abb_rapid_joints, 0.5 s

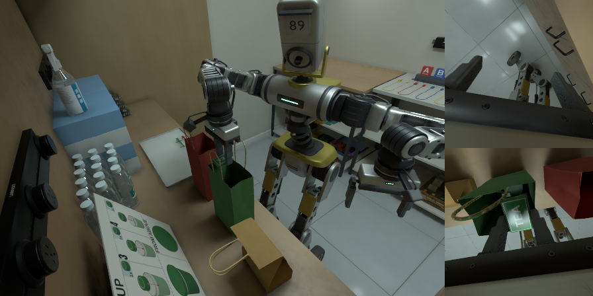R joints 116 -1 -99 58 -63 97 -113, 483 33 1161, -1 0 -100, -15 -99 0, 37. L joints 105 95 -86 125 -80 106 -119, 291 395 1072, 0 0 -100, 50 -87 0, 110. Torso joints 445. Base. Camera 818 458 1574, -50 -64 -57, -74 66 -9
T_ROB_R: MoveAbsJ [116.1,-0.8,-98.5,57.7,-63.1,97.2,-113.2], vmax, fine, tool0;
T_ROB_R: g_MoveTo 37.0;
T_ROB_L: MoveAbsJ [104.9,95.0,-86.3,124.6,-80.4,105.8,-119.1], vmax, fine, tool0;
T_ROB_L: g_MoveTo 110.0;
Set_torso [445.3];
Set_base [0.0,0.0,0.0];

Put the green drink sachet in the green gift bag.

T_ROB_R: MoveAbsJ [115.3,-7.3,-98.2,49.3,-63.5,98.0,-114.8], vmax, fine, tool0;
T_ROB_R: g_MoveTo 35.0;
T_ROB_L: MoveAbsJ [104.8,95.1,-86.3,124.6,-80.4,105.7,-119.3], vmax, fine, tool0;
